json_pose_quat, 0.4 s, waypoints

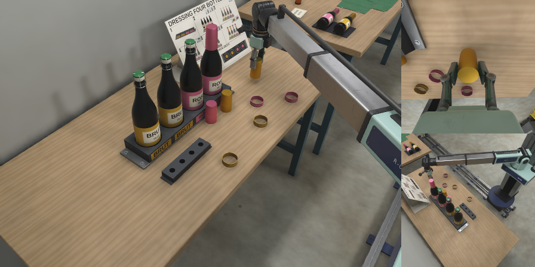R 861 -551 94, 0 0 -100, 0 -100 0, 44. Camera 263 581 911, 44 -56 -70, -78 -62 0
{"arm": {"position": [0.861, -0.551, 0.094], "rotation": [0.000, -1.000, 0.000, -0.001], "gripper": 0.044}}

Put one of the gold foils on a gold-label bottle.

{"arm": {"position": [0.861, -0.432, 0.193], "gripper": 0.038}}
